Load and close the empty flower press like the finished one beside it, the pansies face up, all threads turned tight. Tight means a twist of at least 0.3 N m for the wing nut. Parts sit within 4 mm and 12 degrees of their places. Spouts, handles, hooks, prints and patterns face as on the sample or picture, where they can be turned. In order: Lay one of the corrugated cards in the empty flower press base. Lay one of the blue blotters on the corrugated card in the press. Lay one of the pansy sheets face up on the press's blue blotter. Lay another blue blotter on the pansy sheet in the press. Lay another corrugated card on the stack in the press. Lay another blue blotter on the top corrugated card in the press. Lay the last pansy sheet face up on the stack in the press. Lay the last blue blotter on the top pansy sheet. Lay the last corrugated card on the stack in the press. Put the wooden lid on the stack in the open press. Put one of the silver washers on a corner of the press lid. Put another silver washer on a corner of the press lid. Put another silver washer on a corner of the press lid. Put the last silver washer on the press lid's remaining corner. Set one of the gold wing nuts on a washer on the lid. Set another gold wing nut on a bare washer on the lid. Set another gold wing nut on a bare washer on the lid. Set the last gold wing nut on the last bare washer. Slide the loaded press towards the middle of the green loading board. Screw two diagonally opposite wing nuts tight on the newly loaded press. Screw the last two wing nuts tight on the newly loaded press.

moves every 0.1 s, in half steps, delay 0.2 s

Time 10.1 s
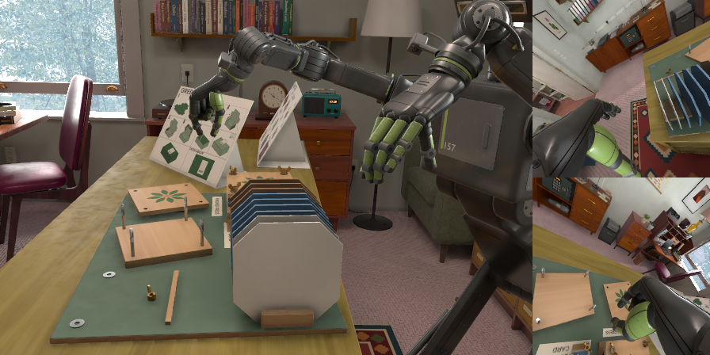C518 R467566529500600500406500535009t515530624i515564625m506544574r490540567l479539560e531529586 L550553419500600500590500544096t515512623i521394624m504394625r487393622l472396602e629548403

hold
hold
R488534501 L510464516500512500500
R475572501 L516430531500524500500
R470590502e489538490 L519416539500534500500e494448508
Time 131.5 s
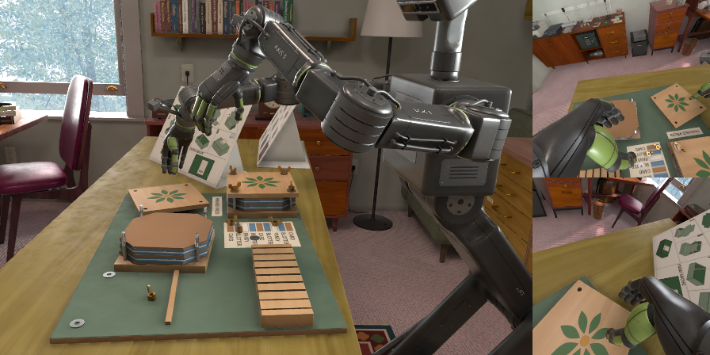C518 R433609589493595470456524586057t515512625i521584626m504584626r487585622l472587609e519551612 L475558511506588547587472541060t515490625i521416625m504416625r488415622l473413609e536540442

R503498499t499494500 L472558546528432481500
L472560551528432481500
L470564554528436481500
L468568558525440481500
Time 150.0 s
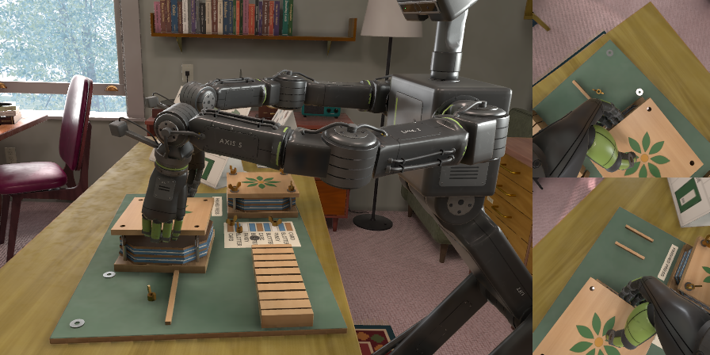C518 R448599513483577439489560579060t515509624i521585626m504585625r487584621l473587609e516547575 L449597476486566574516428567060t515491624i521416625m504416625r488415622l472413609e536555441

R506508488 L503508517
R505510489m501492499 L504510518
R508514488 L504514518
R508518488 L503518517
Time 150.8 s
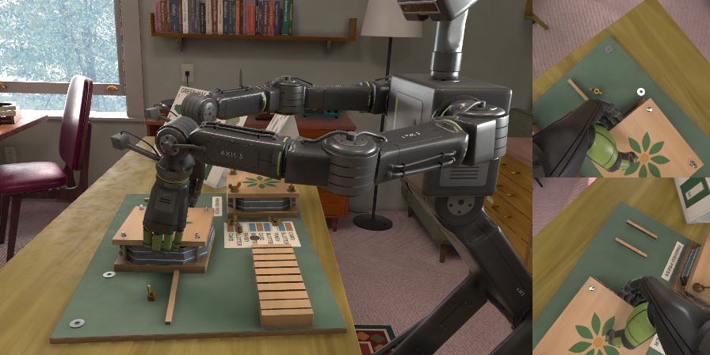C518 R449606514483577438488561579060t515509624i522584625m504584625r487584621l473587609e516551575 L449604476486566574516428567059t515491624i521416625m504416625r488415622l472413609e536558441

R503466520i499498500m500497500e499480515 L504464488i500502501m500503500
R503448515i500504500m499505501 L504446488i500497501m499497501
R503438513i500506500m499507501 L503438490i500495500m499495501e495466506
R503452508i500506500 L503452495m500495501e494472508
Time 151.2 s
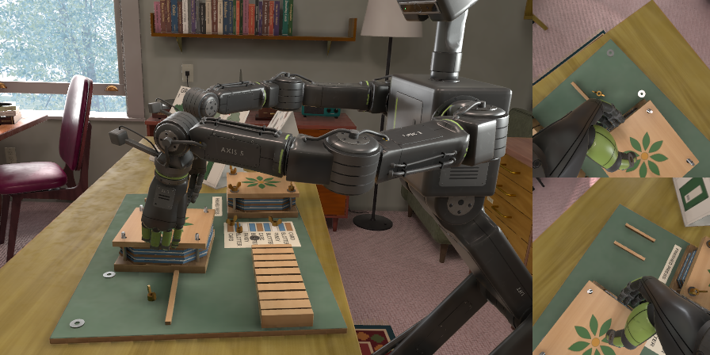C518 R449601517483576437488562578053t515509624i521578625m504577625r487584621l473587609e516549580 L449599473486565575517427566054t515491624i521421626m505421624r488415622l472413609e536557440

Rm500503500 Lm500497500e494490508
Li500499500
Li500499500
hold
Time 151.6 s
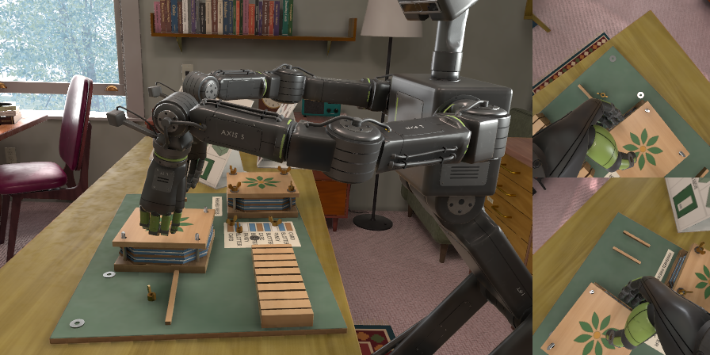C518 R449593518483576437488562578060t515509625i521584625m504584625r487584621l473587609e516544581 L449592472486565575517427566059t515490624i521417625m504416625r488415622l472413609e536552440

hold
R504496505 L504496505
R504498506 L504496506
R504498506
hold
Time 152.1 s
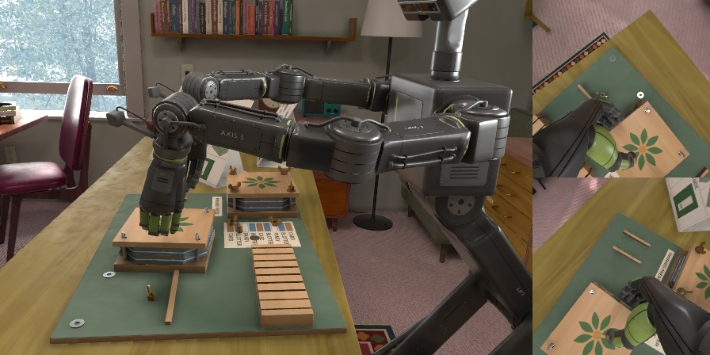C518 R449594518484576437488562578060t515510624i521584625m504584625r487584621l473587609e516544581 L449592472486565575517427566060t515490624i521416625m504416625r488415622l472413609e536552440

R503498504
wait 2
Lt500503500i499497500m500505499r500501500
Lt500509501i498490501m500521490r500516495l501508501
Lt500516500i496483500m501534472r501538478l504531495
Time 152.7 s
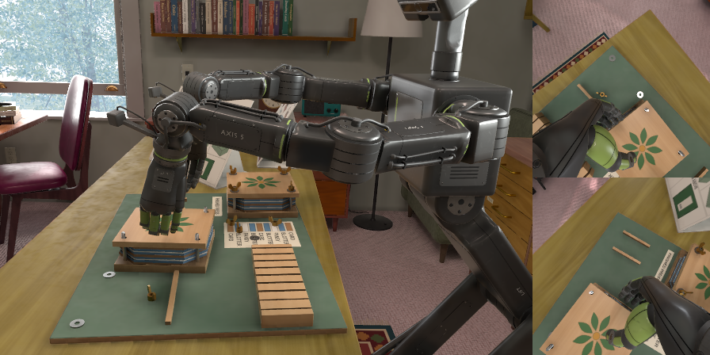C518 R449594518484576437488562578060t515510624i521584625m504584625r487584621l473587609e516544582 L449592472486565575517427566060t515490624i521416625m504416625r488415622l472413609e536552440

Lt500518498i495483498m502532457r502540459l507547473
Lm501519465r503525457l505537454
Lm501506482r502508471l503515459
Lm501502493l500501480
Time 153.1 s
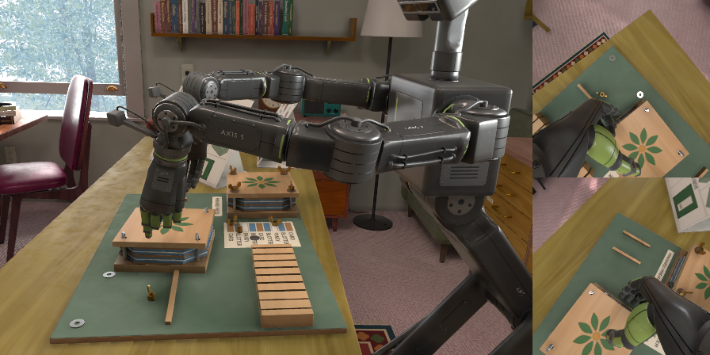C518 R449594518484576437488562578060t515510624i521584625m504584625r487584621l473587609e516544582 L449592472486565575517427566068t515508624i516397625m505454589r489457590l478455593e536552440

Lt500501500m501500495r500501493l500499493
Lm500500496r500500495
Lr500500498
R512490517501490503500t500497500i500503500m500503500r500503500l500503500 L516496517496504500500t500485501i500510501r500499499
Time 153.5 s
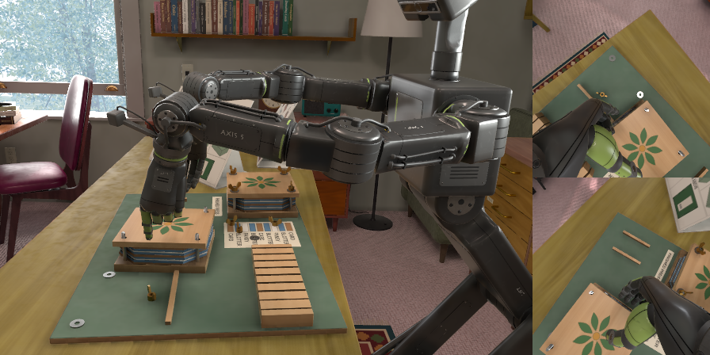C518 R449594518484576437488562578060t515510624i521584625m504584625r487584621l473587609e516544582 L449592472486565575517427566072t515512623i515395624m506456576r490460568l479461561e536552440

R527476548506470510500 L547496544487512503500t500488501i500511501
R541464575512452517500 L571494568479518505500t500488500i500513499
R550458584513442518500 L582494577472524506500t500492496i500513490e513488480
R550460579513438518500 L584492578462532508500t501489489i501515483e501476498
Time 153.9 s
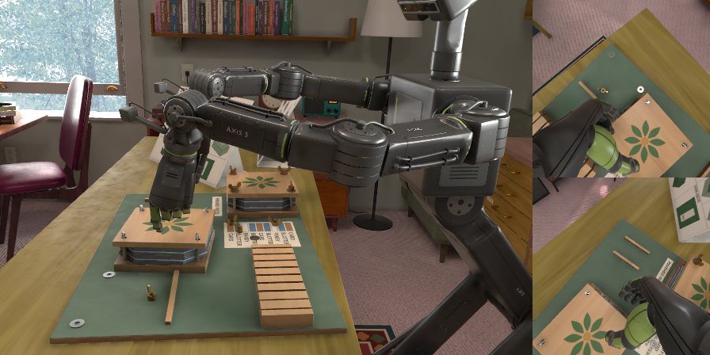C518 R454590527491578438468557576065t515507625i521587625m504587625r487587621l473590609e516542596 L457592480490571570523433571053t515499624i515407625m506456574r490460566l479461560e539552435

R544462572514434521500 L581494579453540510500t501488483i501511485e493468514
R538470562516432522500 L579498578447546511500t501491486i501510492
R532470552516432522500e529488566 L578502580447548511500t500488492i501510498
R529476544517432520500 L575522574451544509500t501490498i501505500
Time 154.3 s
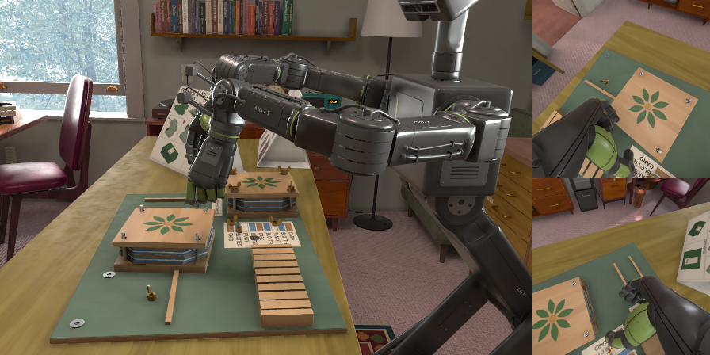C518 R464582543506584446428541556065t515507624i521587625m504587625r487587621l473590609e522539618 L475592496500590544548461579030t517485609i516424608m506456574r490460566l479461560e538546437

R527476539517432520500 L563552561462532508500t500495499i500504500
R527478536518430522500 L553574550472524506500i500502500
R525478535518430522500 L548586542479518503500
R527478536516430522500 L546588541480516503500t500498500e478532552
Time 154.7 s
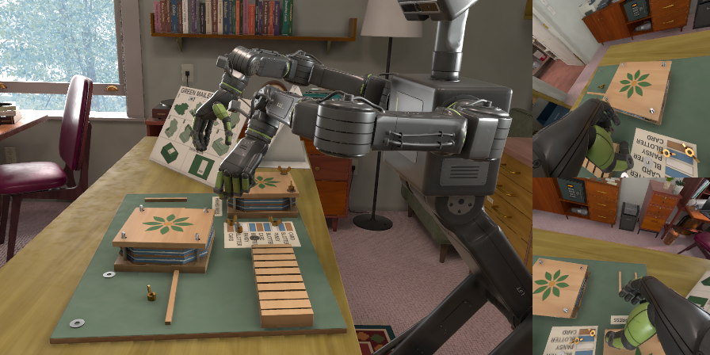C518 R470578552515592463404522516065t515507624i521587625m504587625r487587621l473590609e528538630 L488602509502599515570488571018t517477606i517431608m506457574r490460566l479461560e533546447

R529476540516432522500e532502543 L546588541482518504500t500498500i500503499m500500499r500500499l500500499
R535474545516432522500e537500546 L541572534485516503500i500501500m501500500
R539470551516434522500 L525538517t501499500i500499500m500500501
R543470556515438519500 L508510502i500499500m500500501
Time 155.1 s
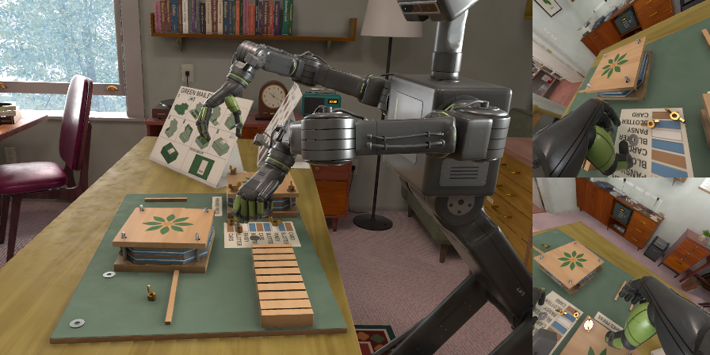C518 R474574561514597480404509473065t515507624i521587625m504587625r487587621l473590609e533539638 L497619516501600502578498563015t516475606i517433607m506457574r490460566l479461560e529551456

R544466558512446515500 L501498498500500500500i500499500r500500501
R545466561511454514500
R544468563511458514500 L501498498
R538472553510464512500
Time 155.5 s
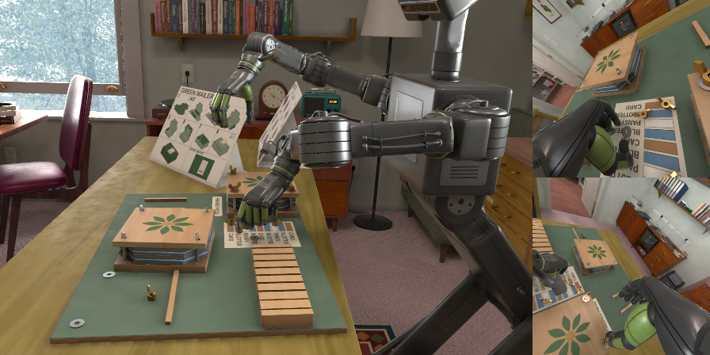C518 R484566576505600495426500433065t515507624i521587625m504587625r487587621l473590609e545541650 L498622517500600500579500562015t517474606i517432608m506457575r490460566l479461559e528554459

R522484527504480505500
hold
hold
hold
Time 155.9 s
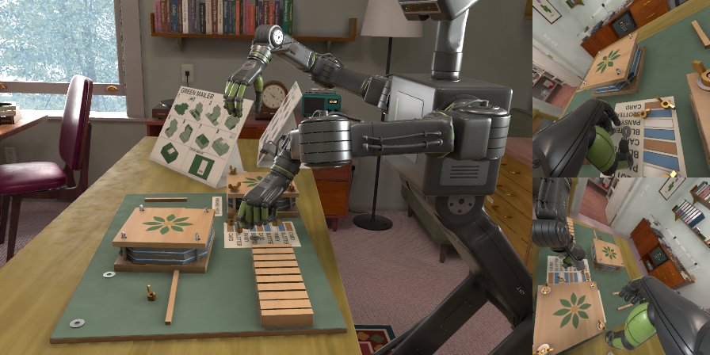C518 R489563584500600499438499422065t515507624i521587625m504587625r487587621l473590609e551542654 L498622517500600500579500562015t517474606i517432608m506457575r490460566l479461559e528554459

hold
hold
R504496497 L502498496
R503496495
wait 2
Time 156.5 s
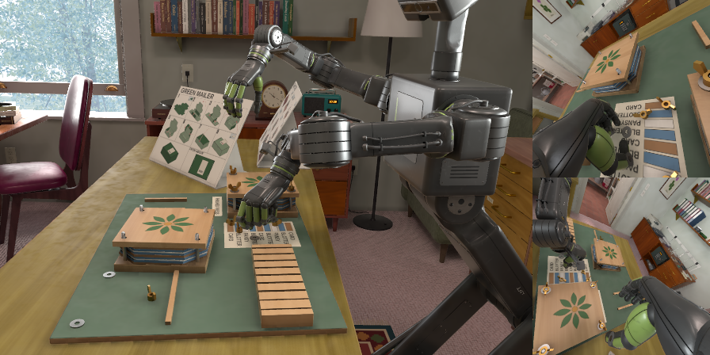C518 R489563583500600500438500422065t515507624i521587625m504587625r487587621l473590609e550542654 L498622517500600500579500562015t517474606i517432608m506457575r490460566l479461559e528554459

hold
R503498499 L496514491
L489528486
L493528487
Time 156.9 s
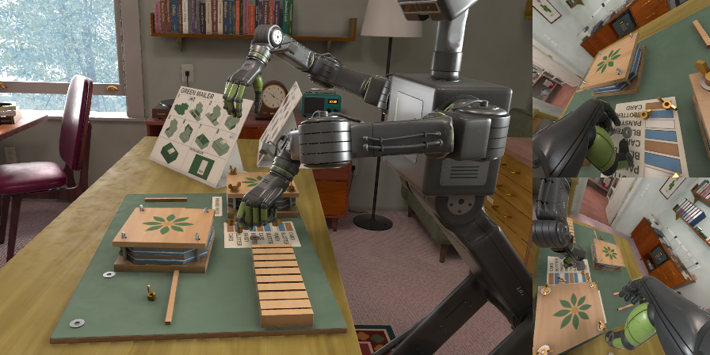C518 R489563583500600500438500422065t515507624i521587625m504587625r487587621l473590609e550542654 L498622517500600500579500562015t517474606i517432608m506457575r490460566l479461559e529555459

L499522493
L502514496
L503506499t500495500i500505500
L502502501
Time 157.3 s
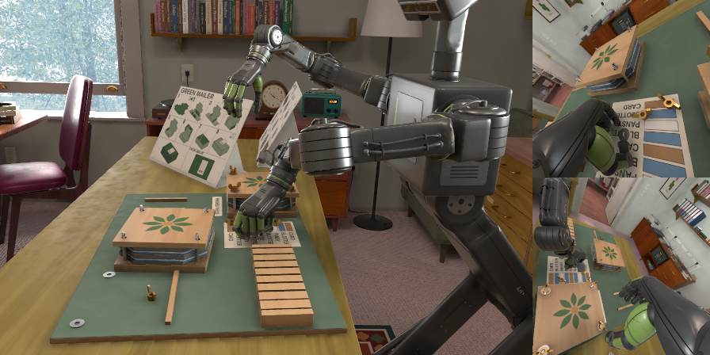C518 R488563583500600500438500422065t515507624i521587625m504587625r487587621l473590609e550542654 L496628515500600500579500562015t517474606i517432608m506457575r490460566l479461559e529557458

L503504499
R501498498 Lt500498500i500505500
hold
Lt500498500
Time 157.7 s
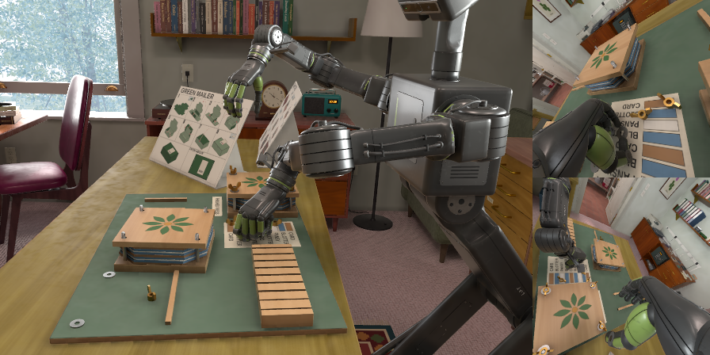C518 R489563583500600500438500422065t515507624i521587625m504587625r487587621l473590609e550542654 L496629515500600500578500562009t518470606i518435607m506457575r490460566l479461559e529558458

Lt500501500i500501500
Lt500499499i500503499m500500498r500500498
Lt500496498i501505498m500500497r500500497l501500497
Lm500500497
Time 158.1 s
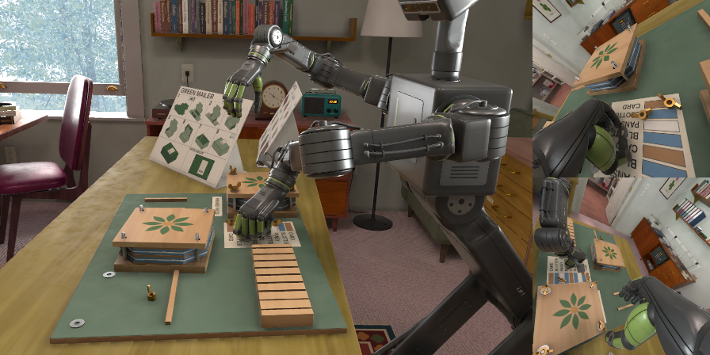C518 R488563583500600500438500422065t515507624i521587625m504587625r487587621l473590609e550542654 L496629515500600500578500562008t517470606i518437607m506457575r490460566l479461559e529558458

Lt501494498i501506498m500500497r500500497
Lm500500497r500500497l501499497
Li501507498m500500497
Lm500500497r500500497
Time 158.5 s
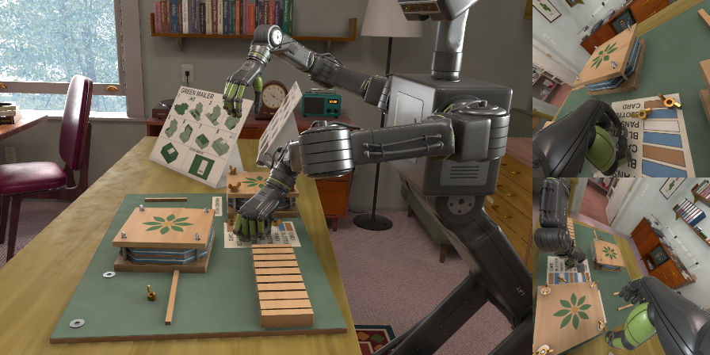C518 R488563583500600500438500422065t515507624i521587625m504587625r487587621l473590609e550542654 L496629515500600500578500562008t517469606i518437607m506457571r490460563l479461556e529558458

L506502501m500500497r500500497l500500498
L506496501
L504486500m500500497r499499497l500500498
L503474499
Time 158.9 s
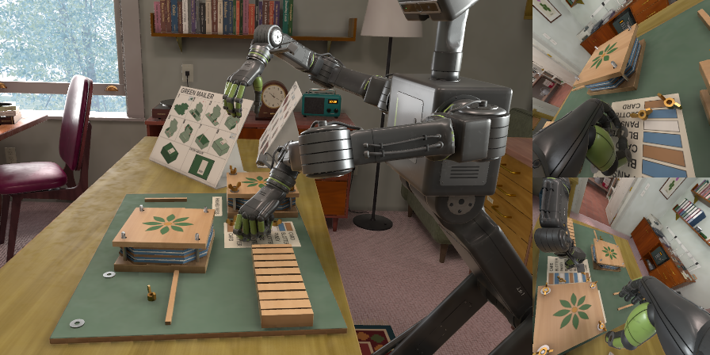C518 R488563583500600500438500422065t515507624i521587625m504587625r487587621l473590609e550542654 L496629515500600500578500562008t518469606i518437607m506457567r491460560l479460554e529558458

L499464497
L484440496t500494497m500499498r500499499l500499499
L467416494e502450492
L459406493t500496498i501504498m500499499r500498499e503446495
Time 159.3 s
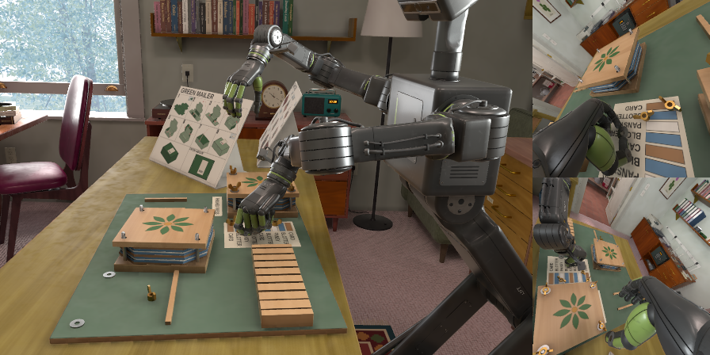C518 R488563583500600500438500422065t515507624i521587625m504587625r487587621l473590609e550542654 L496623515500600500579500562008t518470607i518437608m506456564r490459557l479460552e529554457

L453414492t500498499i501503499m500500501r500499500l500499501e504454497
L433444486m500500502r500500501e501470507
L413474485m500500503r500500502l500500502
L409494485502500501500t500497498
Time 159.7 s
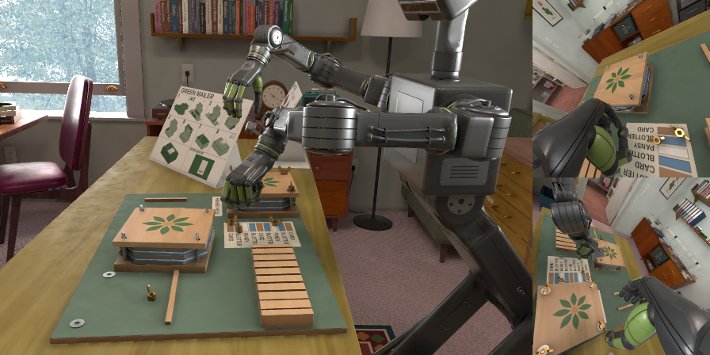C518 R488563583500600500438500422065t515507624i521587625m504587625r487587621l473590609e550542654 L485605513500600500579500562008t518470607i518437608m506456564r490458557l478459551e529544457

L420500486i500504498m500500501
L454506490t500496498m500500499
L487512495i501505498m500500498r500500499l500500499
L503510499t500495497i501506497r500499498l500499498
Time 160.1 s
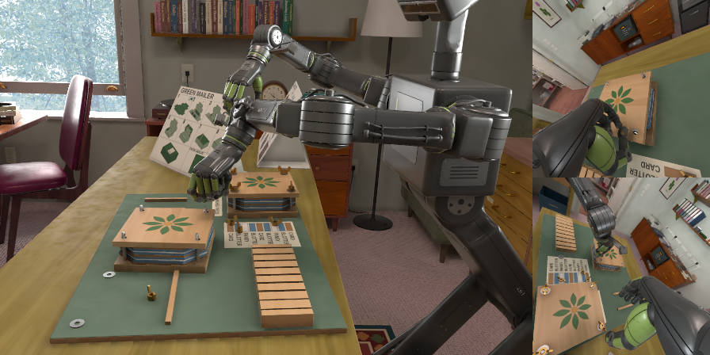C518 R488563583500600500438500422065t515507624i521587625m504587625r487587621l473590609e550542653 L469603511501600500578499562008t518470607i518437608m506455566r490458558l478459553e528545460

Lm500500498
Lt500495498
hold
Lt500496498i501505498
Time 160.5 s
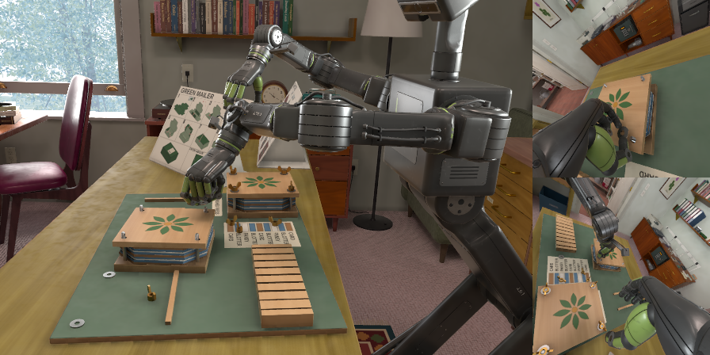C518 R489563583500600500438500422065t515507624i521587625m504587625r487587621l473590609e550542654 L467605511500600500578500562008t518470607i518437608m506455564r490457557l478458551e528546461

Lt500498499i501503499m500500501l501500501
L505500503501500503500m500500502r500501501l501501502
L510502512505500507500m500500503r500501502
L511506514507500508500
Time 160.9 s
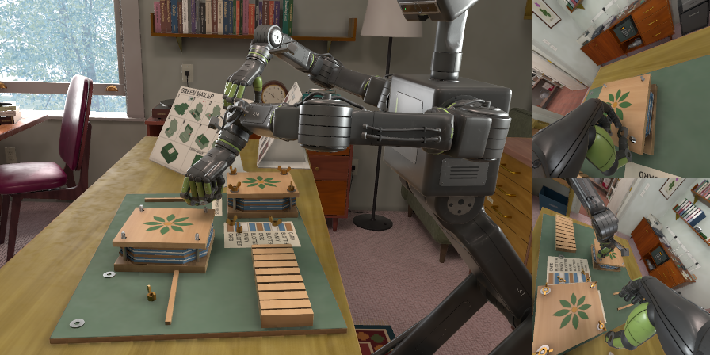C518 R488563583500600500438500422065t515507624i521587625m504587625r487587621l473590609e550542654 L467605511500600500578500562008t518470607i518437608m506455563r490457557l478458551e528547461

L506508505
L503510499
L502508496
L503506499
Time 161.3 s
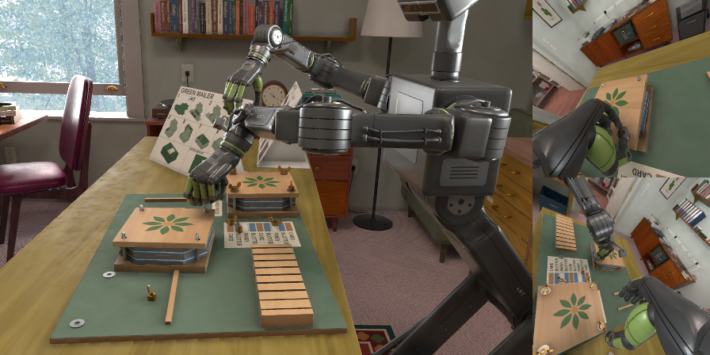C518 R488563583500600500438500422065t515507624i521587625m504587625r487587621l473590609e550542654 L468607513496600503579501562008t518470607i518437608m506455566r490458558l479459553e528548460

L503506499
L503504499
hold
hold
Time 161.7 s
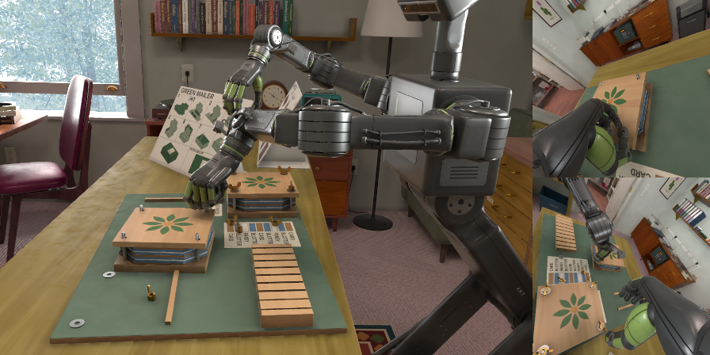C518 R488563583500600500438500422065t515507624i521587625m504587625r487587621l473590609e550542654 L468609513496600503579501562008t518470607i518437608m506455566r490458559l479459553e528549460

hold
L501502498
L501506498e499496506
Re500494500 L504508497e502498505
L504504497i500502499m500500501r500500501l500500501
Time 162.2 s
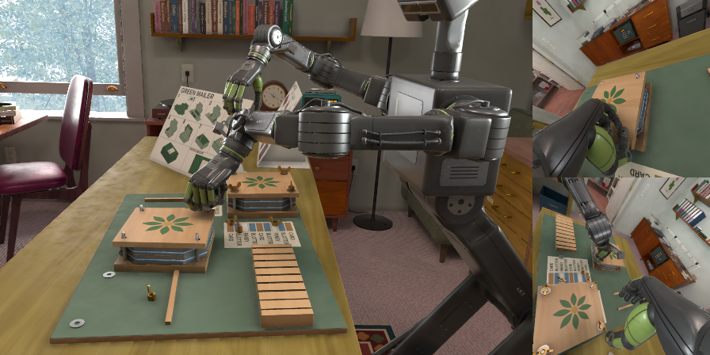C518 R488563583500600500438500422065t515507624i521587625m504587625r487587621l473590609e550542653 L468610513496600504579501562008t518470607i518438608m506455566r490458559l479459553e528549461

Lt500499500i500501500m500500501r500500501l500500501
Lt500501500i500499500m500500499r500500499l500500499
L503498499t500504501i500496500m500500499r500500499l500500499
Lt500505500i500495500
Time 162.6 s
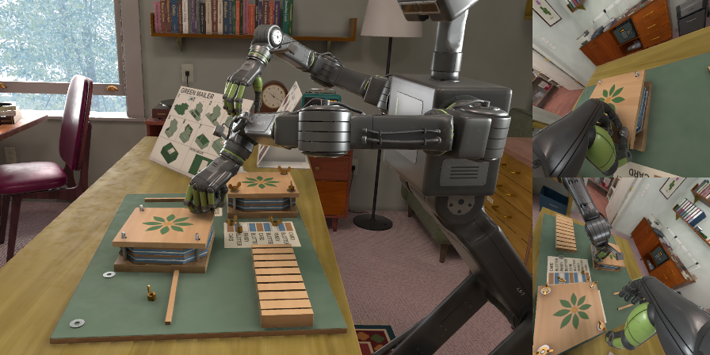C518 R488563583500600500438500422065t515507624i521587625m504587625r487587621l473590609e550541654 L468611513496600504579501562008t518470607i518437608m506455567r490458559l478459554e528549461

Li499495500m500501504r500501503l500500502
Lt500501499i499498500m500501505r500502503l500500503
Lm500500506r500503504l500500503
L501496498m500500504r500502503l500500503
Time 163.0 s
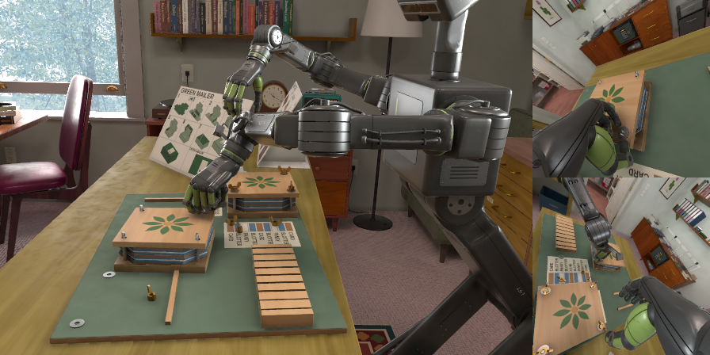C518 R488563583500600500438500422065t515507624i521587625m504587625r487587621l473590609e550541654 L468611513496600503579501562015t518475607i518432608m506456568r490459560l478459554e528549461

L501486498m500500503r500500502
L503474499r500499503l501502503
L504468497m500500501
L509468496500504500500l500501501
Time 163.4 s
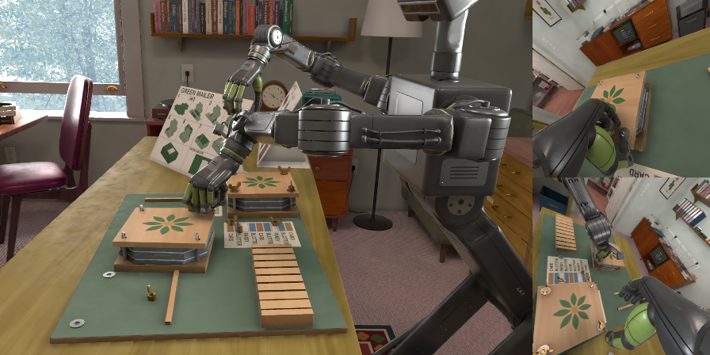C518 R488563583500600500438500422065t515507624i521587625m504587625r487587621l473590609e550541654 L468608513496600504579501562015t518474606i517432608m506456573r490460564l478460558e528548460

L539478490498526499500l500500501
L573490483498552499500
L589496480498568499500e539484405
L586498481498572499500
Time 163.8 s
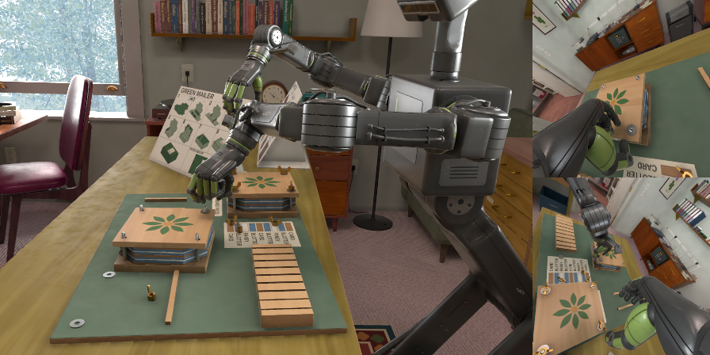C518 R488563583500600499438500422065t515507624i521587625m504587625r487587621l473590609e550541654 L475604512497600503589501546015t518474606i517432608m506456574r491460566l479461560e531545451

L582500484498574499500
L581504485498572499500
L577516485498566499500e551506431
L570532486498556499500e544514444
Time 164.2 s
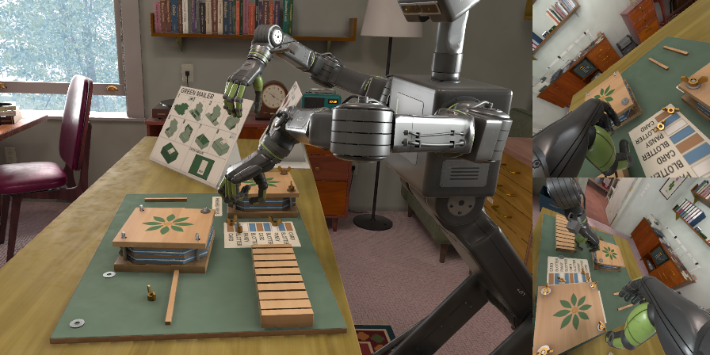C518 R489563583500600500438500422065t515507624i521587625m504587625r487587621l473590609e550541654 L491604508499600502600501500015t518474606i517432608m506456574r491460566l479461560e539544436

L558546487498544499500e534522459
L551556488498534499500e527526469
L547558490499530497500
L545554491499526497500
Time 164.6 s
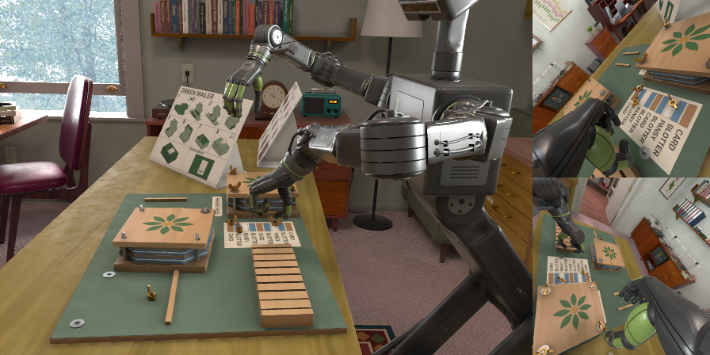C518 R488563583500600500438500422065t515507624i521587625m504587625r487587621l473590609e550541654 L506614505499600500591501459015t518474606i517432608m506456574r491460566l479461560e550548422

L528534494500516500500
hold
L503498499
hold
